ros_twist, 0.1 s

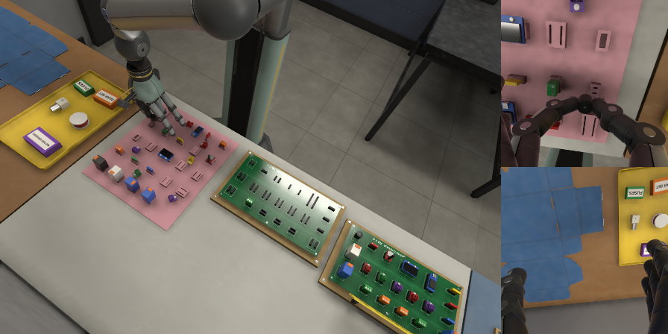R 536 -449 333, 0 0 -100, 0 100 0, 126, tips 0 -75 145, 23 74 147, 0 74 147, -23 74 147. L 423 -12 50, 0 7 -100, 8 -99 -7, 10, tips 0 16 144, 23 -88 140, 0 -12 146, -23 -90 139. Base. Camera 795 484 728, -51 -21 -84, -56 82 13

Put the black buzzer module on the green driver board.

right_twist: {linear: {x: 0.000, y: 0.000, z: 0.000}, angular: {x: 0.00, y: 0.00, z: 0.00}}
right_gripper: {position: 0.126}
right_thumb: {thumb_x: 0.000, thumb_y: 0.000, thumb_z: 0.000}
right_index: {index_x: 0.000, index_y: 0.000, index_z: 0.000}
right_middle: {middle_x: 0.000, middle_y: 0.000, middle_z: 0.000}
right_ring: {ring_x: 0.000, ring_y: 0.000, ring_z: 0.000}
left_twist: {linear: {x: -0.034, y: 0.178, z: 0.044}, angular: {x: 0.01, y: 0.01, z: 1.04}}
left_gripper: {position: 0.000}
left_thumb: {thumb_x: 0.000, thumb_y: 0.000, thumb_z: 0.000}
left_index: {index_x: 0.000, index_y: 0.022, index_z: 0.010}
left_middle: {middle_x: 0.000, middle_y: 0.000, middle_z: 0.000}
left_ring: {ring_x: 0.000, ring_y: 0.000, ring_z: 0.000}
cmd_vel: {linear: {x: 0.000, y: 0.000}, angular: {z: 0.00}}
